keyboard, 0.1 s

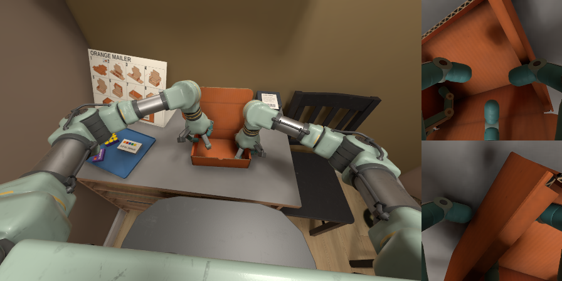R 140 604 399, -4 100 1, -100 -4 8, 47, tips 0 -32 133, 27 16 133, -27 16 132. L -27 538 415, 20 98 0, -98 20 8, 45, tips 0 28 130, 28 -16 133, -27 -16 133. Base. Head 5 52. Camera 614, 0 79 61, 100 0 0

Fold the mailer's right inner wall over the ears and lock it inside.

R> d1 r15 w1 j1 L> z5
